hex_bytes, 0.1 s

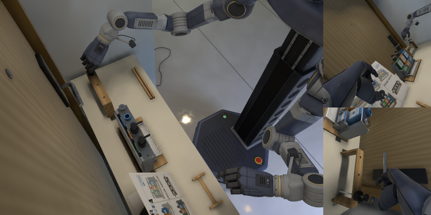R -311 857 697, -58 80 14, -24 0 -97, 21, tips 15 21 124, 15 72 125, 6 43 75, -10 41 66, -22 39 60. L 194 806 203, -57 82 10, 80 58 -16, 26, tips 15 -18 125, 15 -76 125, 6 -43 74, -10 -40 66, -21 -39 60. Base. Camera 1058, -1 87 50, 100 1 0

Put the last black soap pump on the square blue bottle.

7D07C782C7DA8007CCC66800800800800800800800800800800800800800800800800800800800800800B9F800800800800800800800800800800800800800800800800800800
